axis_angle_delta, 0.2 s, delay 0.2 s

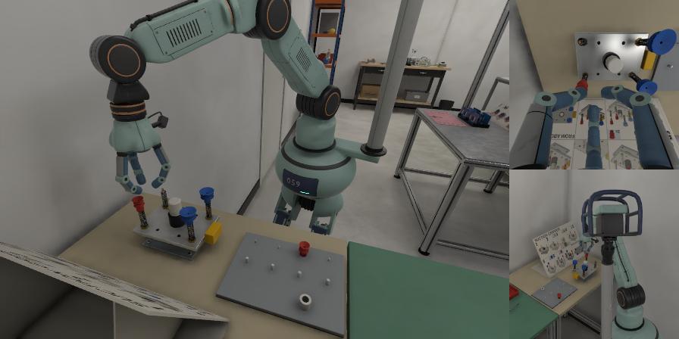R 584 -159 179, 1 0 -100, 26 96 0, 26, tips 0 -21 145, 18 10 145, -19 10 145. Base. Camera 839 289 469, -74 -47 -48, -55 84 2

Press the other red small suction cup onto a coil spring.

position: -4.5 8.6 0.5; rotation: 0.28 0.96 -0.05 0.2; gripper: 3.4; thumb: 0.0 -0.5 0.2; index: 0.2 0.2 0.1; middle: -0.3 0.2 0.1
base: 0.0 0.0 0.0
